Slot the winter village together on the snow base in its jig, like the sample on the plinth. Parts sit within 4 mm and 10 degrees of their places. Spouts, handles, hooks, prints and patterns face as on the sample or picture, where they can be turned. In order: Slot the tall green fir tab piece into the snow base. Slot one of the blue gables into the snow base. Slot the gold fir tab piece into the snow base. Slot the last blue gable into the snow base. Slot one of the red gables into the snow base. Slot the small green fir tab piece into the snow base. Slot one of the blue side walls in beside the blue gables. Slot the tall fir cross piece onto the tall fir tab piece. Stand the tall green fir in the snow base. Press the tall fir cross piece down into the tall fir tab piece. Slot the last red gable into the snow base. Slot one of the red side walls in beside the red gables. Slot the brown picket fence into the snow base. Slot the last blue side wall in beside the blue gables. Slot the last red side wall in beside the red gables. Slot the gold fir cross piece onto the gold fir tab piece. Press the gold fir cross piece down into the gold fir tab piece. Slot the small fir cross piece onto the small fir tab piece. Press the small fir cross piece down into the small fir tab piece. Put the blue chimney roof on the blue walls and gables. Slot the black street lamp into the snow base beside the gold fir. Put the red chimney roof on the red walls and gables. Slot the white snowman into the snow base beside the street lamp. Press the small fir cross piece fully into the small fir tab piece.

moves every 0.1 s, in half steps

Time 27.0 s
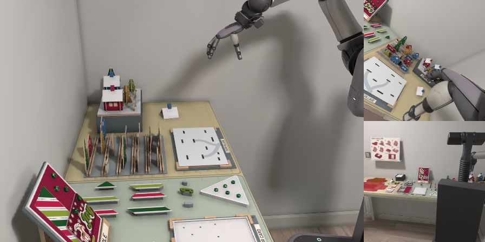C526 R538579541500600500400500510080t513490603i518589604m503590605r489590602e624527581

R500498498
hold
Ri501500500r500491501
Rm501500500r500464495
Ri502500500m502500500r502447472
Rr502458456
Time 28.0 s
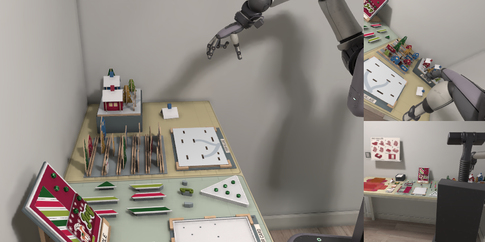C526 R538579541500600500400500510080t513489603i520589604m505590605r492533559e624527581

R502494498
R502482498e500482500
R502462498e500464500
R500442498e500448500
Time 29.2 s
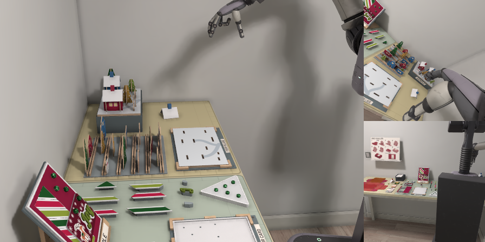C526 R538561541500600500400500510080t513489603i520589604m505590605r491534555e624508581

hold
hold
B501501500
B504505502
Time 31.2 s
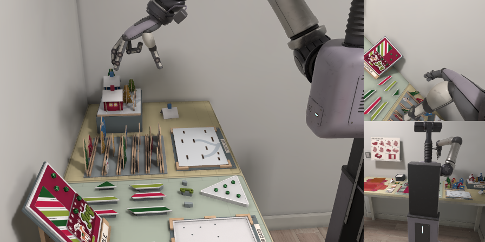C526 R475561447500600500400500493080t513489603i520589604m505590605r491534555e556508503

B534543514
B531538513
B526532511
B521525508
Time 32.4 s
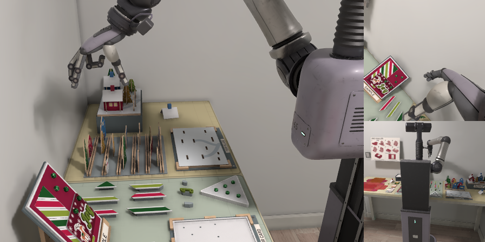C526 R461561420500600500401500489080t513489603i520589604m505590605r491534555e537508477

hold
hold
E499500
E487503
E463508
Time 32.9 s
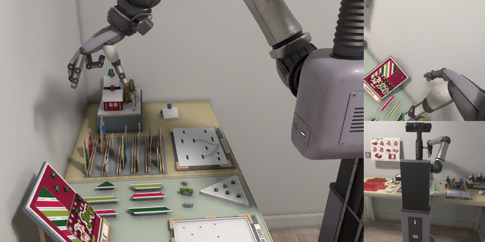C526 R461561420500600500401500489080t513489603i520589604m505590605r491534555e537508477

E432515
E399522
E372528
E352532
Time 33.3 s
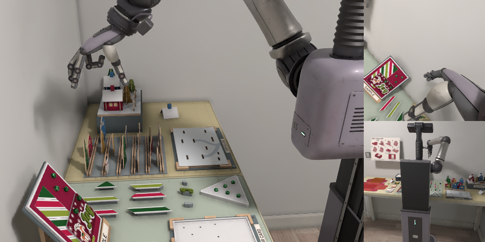C526 R461561420500600500401500489080t513489603i520589604m505590605r491534555e537508477

E343534
E344534
E355531
E376527
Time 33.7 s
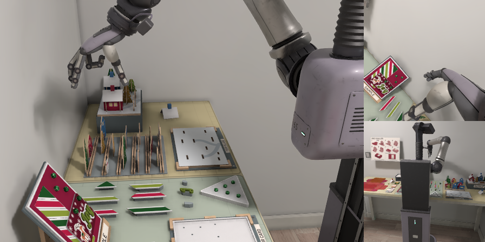C526 R461561420500600500401500489080t513489603i520589604m505590605r491534555e537508477

E406521
E441513
hold
hold
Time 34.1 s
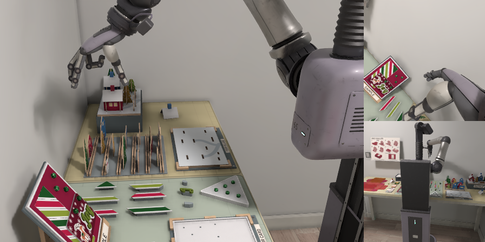C526 R461561420500600500401500489080t513489603i520589604m505590605r491534555e537508477

hold
hold
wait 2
R493512512t500502501i500496501m500498500
R487526528t500511501i500487501m500489500
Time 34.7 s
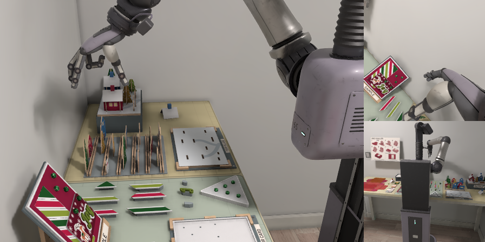C526 R461561421500600500401500489080t513490603i520588605m505589605r491534555e537508477

R476546549t500511501i500486501m500488500
R469560566500498500500t500513500i500489500m500488500
R460574582t500511500i500490500m500488500
R454584593t500513500i500489500m500488500e474540553
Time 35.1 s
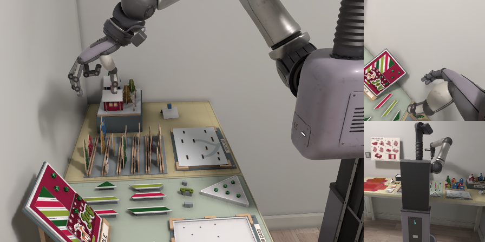C526 R456570430500600500401500488055t513505604i520571606m505574605r491534555e535511482

R449592599500498500500t500514500i500489500m500488500
R450594602t500512500i500488500m500488500
R449596604502498501500t500510500i500489500m500488500
R449596604502496501500t500509500i500493500m500495500
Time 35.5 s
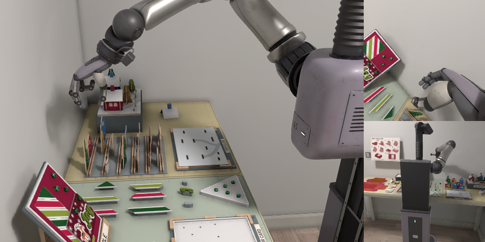C526 R448584446500600499401500487025t513520605i520557606m505558606r491534555e530518490

R449596604t500503500i500496500m500494500
R450596605t500504500e470574548
R450596605500498500500t501507498i500495498m500495498
R451594603t500502500i500499500m500499500
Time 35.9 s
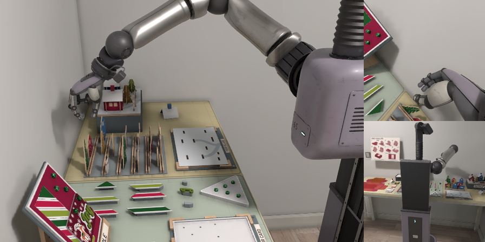C526 R440599462500600500401500485013t513526604i520552605m505552605r491534555e526529497

R453588597502498501500i500501500
R457582590502498501500
R463572577
R470564565
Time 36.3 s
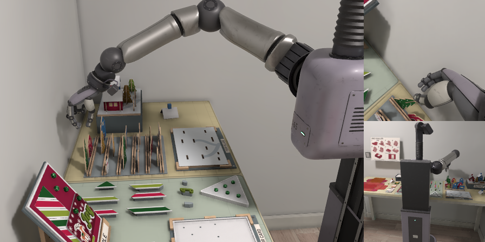C526 R432613477501600500401501484014t513526605i520553605m505553606r491534555e522541501

R480554545
R488544526
R496530512
hold
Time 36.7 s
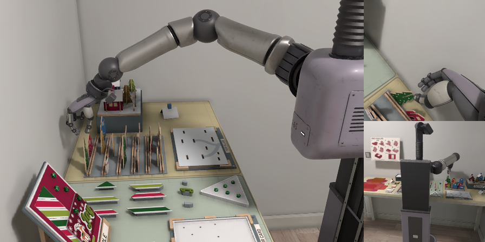C526 R429621483500600500401500484014t513526605i520553605m505553606r491534555e519548502

hold
hold
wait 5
R504496495
hold
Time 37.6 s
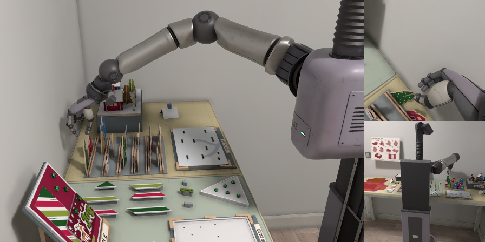C526 R429622483500600500401500484014t513526605i520553605m505553606r491534555e519548502

hold
R502496497
hold
hold
Re503512510
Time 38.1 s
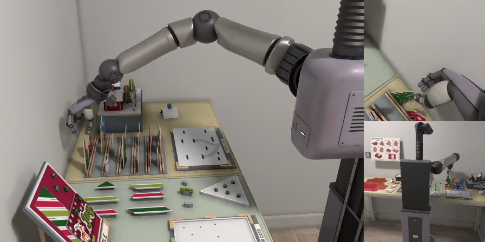C526 R430621482500600500401500484014t513526605i520553605m505553606r491534555e519548502

Re506526519
Re510538527
Re510542527
Re511544525
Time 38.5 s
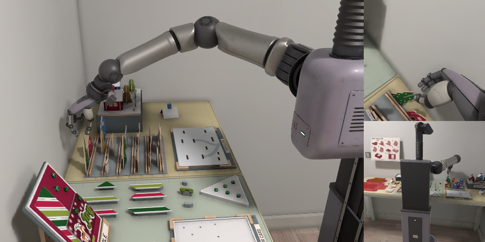C526 R430621482500600500401500484014t513526605i520553605m505553606r491534555e520552505

Re508550523
Re512548521
Re507552518
Re508552516
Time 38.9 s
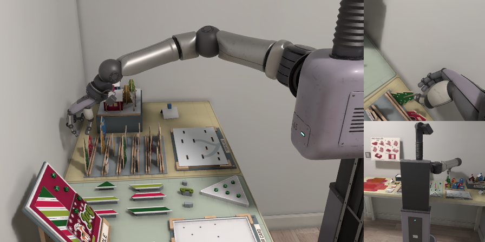C526 R430621482500600500401500484014t513526605i520553605m505553606r491534555e522560508

hold
hold
hold
hold
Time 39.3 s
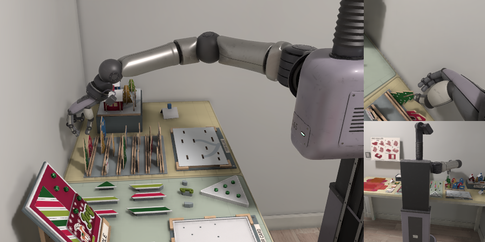C526 R430621482500600500401500484014t513526605i520553605m505553606r491534555e523564509

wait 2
R503504500
R503514500
R503536500
R501552498
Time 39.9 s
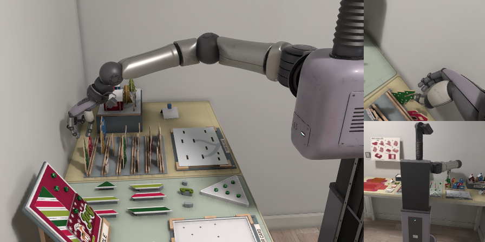C526 R430624483500600500401500484014t513526605i520553605m505553606r491534555e523565509

R502550497
R502534497
hold
R503506500
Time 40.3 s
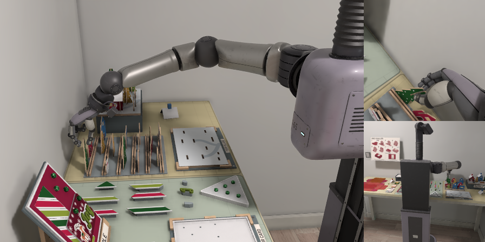C526 R430630482500600500401500484014t513526605i520553605m505553606r491534555e522567508

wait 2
R501498498
hold
Rt500505500i500496500m500495500
Rt500506500i500495500m500494500
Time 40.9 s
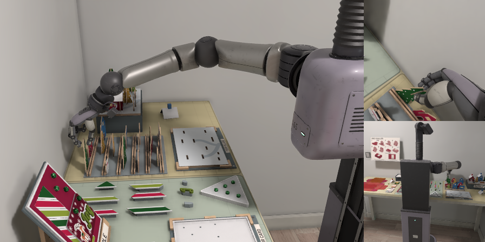C526 R430630483500600500401500484012t513527605i520552605m505552606r491534555e522567508

Rt500506500i500495500m500494500
Rt500506500i500494500m500494500
Rt500505500i500494500m500494500
Rm500499499
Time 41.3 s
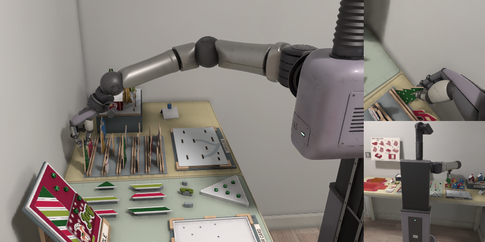C526 R430630483500600500401500484000t513532605i520546606m505545606r491534555e522567508

Rt500506498i499498499m500498498r500500499
Rt500508497r500500498
Rt501510497i499497499m500494498r500500497
Rt501508497i499495498
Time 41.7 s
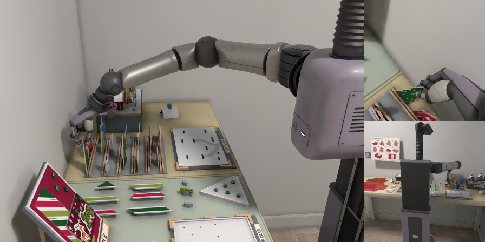C526 R430630483500600500401500484000t513534605i520546606m506545606r491534553e522567508

Rr500500498
hold
Ri499497499m499495498r500501498
hold
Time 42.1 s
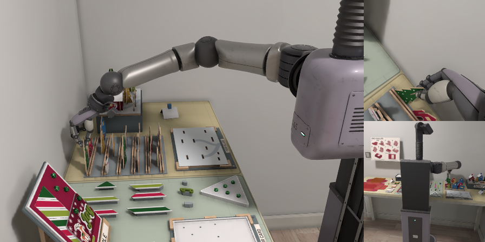C526 R430630483500600500401500484000t513533605i520545605m506544606r491534551e522567508

hold
R503484500t501513496i499494498m499493497r500501499
R506470502t501515495m499493496r500501498
R516450509499502502500
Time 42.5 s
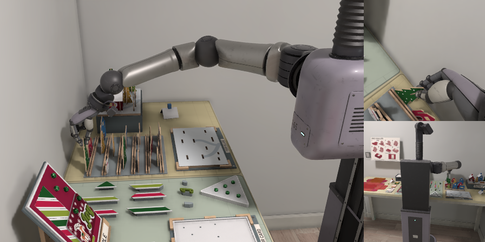C526 R430629483500600500401500484000t513533605i520545606m506544606r491536549e522567509

R530440520m499492496r500501498
R548430536
R567424551e573480566
R578418562499500502500
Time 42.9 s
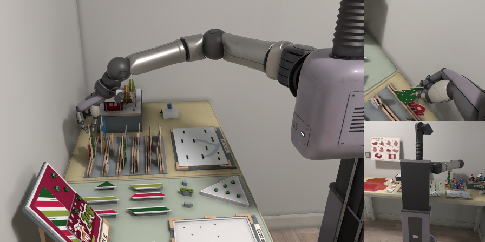C526 R436619487499600500401499485000t513534605i520545606m505544606r491536547e529563516

R588416570
R594422574500502503500
R599434578
R606458583499502502500
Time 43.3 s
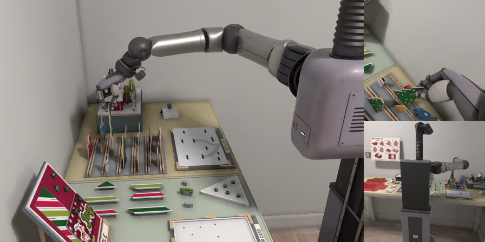C526 R449607499498600499401498486000t513534605i520545606m505544606r491536547e544561526

R609484585
R612504587499502502500
R611516589
R611520589
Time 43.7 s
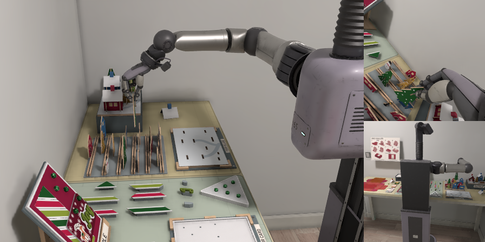C526 R466606513497600499401497487000t513534605i520545606m505544606r491536547e564565533

R611524589499500502500
R609530588499502502500e617526499
R609536585
R604546581500502503500
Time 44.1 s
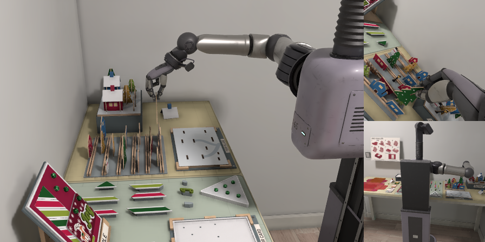C526 R483610527496600498401495487000t513534605i520545606m505544606r491536547e582570533

R598552577
R587554571
R575550563
R562548551500502500500
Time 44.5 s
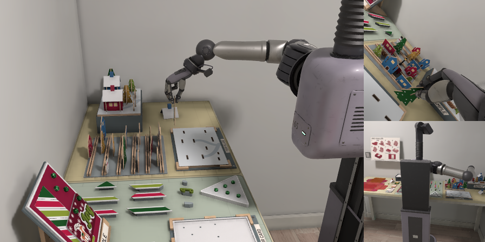C526 R498619539494600498401494488000t513534605i520545606m505544606r491536547e596573530

R550544539
R534540525
R519532514
R508522506500500500500
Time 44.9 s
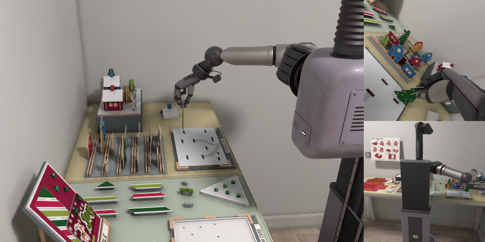C526 R504625544494600498401494489000t513534605i520545606m505544606r491536547e600575529

R502512501
hold
hold
hold
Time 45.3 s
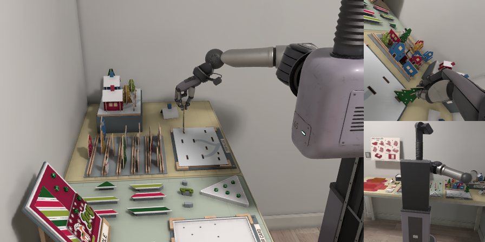C526 R505627544494600498401494488000t513534605i520545606m505544606r491536547e600575529

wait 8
R497500498
hold
hold
hold
hold
R501500496503496500500
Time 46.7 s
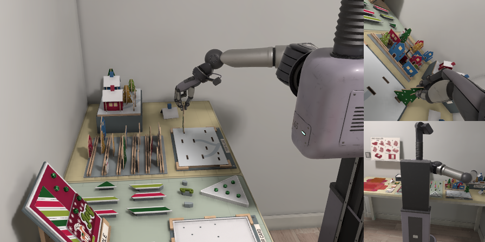C526 R504627544494600498401494489000t513534605i520545606m505544606r491536547e600575529

R502504494504492501500
R502506494504492501500
hold
hold
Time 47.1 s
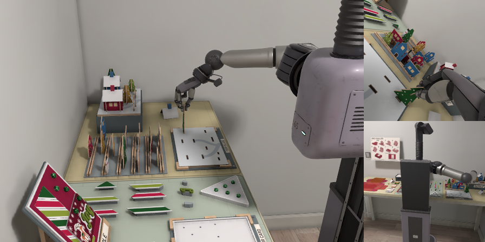C526 R505628544494600500401494485000t513534605i520545606m505544606r491536547e600576529

R500500497
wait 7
R500502497
R501504498500498500500
R501506498
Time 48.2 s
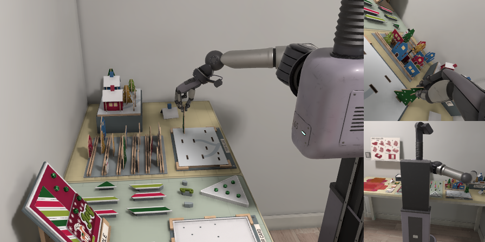C526 R505628544494600500401494484000t513534605i520545606m505544606r491536547e600576529

R501506498
hold
hold
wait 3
R498498499
